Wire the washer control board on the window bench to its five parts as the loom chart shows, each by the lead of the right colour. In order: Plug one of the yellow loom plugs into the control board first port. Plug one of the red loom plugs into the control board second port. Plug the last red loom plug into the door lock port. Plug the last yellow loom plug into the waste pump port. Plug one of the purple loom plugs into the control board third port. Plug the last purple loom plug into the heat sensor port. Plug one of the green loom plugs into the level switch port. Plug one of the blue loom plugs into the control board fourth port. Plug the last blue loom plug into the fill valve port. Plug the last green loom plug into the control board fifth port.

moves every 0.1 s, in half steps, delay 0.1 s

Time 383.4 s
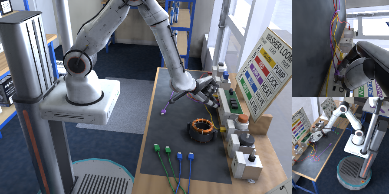C532 R592664506576564490518494598005t521548676i522583678m510564589r485561579l469560572e490530481

Rt500499500i500501500
Rt500499500i499501500
hold
Ri500500499
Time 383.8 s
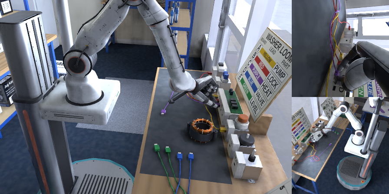C532 R592664506576564490518494598008t521546676i522586678m510564589r485561579l469560572e490530481

hold
R496496498i500499499
R490484499
R482470501r501500500l499500500
R470458504500508500500m500499502r501499501l499499501
R462452506500518500500t500496500i499504501m500497505r501498506l500498505
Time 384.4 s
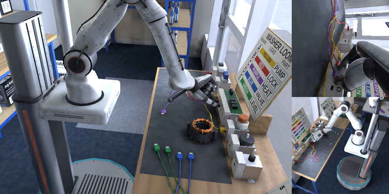C532 R589660506576564489519494598008t521546676i522585677m510564589r486561579l468560572e484526482

R457456510500528500500t500490500i499511501m500496508r500498505l502496506
R457464510498534500500t500488500i499513501m499499510r499498509l502499505
R459474508498534500500r499499506l502497505
R459482508498534500500i500505500m500500504r499500505l501498504
